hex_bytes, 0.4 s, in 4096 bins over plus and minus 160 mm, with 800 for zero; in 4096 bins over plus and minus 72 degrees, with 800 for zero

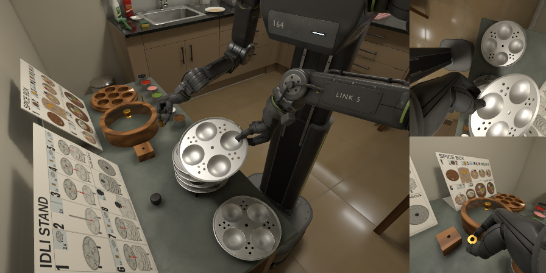R -176 518 677, -31 82 -48, -84 0 54, 9, tips 14 19 105, 14 44 105, 5 38 53, -8 36 47, -18 35 43. L 85 414 453, -90 43 8, -44 -89 -12, 0, tips 14 -35 104, 17 -46 103, 6 -44 104, -9 -32 49, -18 -35 43. Base. Camera 632, -2 67 75, 100 2 0

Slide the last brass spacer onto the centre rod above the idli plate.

84B79D7718E180D6BBFFF8008008008008008008008008008008008008008008006F26C39828137FD7DBFFB800800800800800800800800800800800800800800800800800800
